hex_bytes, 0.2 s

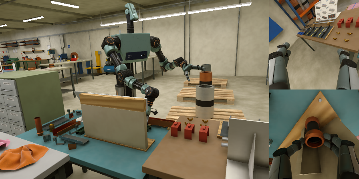R 3 506 1082, -39 91 -18, 29 -6 -96, 49, tips 0 -33 145, 12 32 146, -12 34 146. L 479 248 1436, 38 39 -84, -84 52 -15, 126, tips 0 75 145, 12 -74 147, -12 -74 147. Base. Camera 614, -1 23 97, 100 6 0

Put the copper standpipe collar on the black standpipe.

7FD8048108258807F8B97800800800800800800800800800800800800800800800000800800800800800800800800800800800800
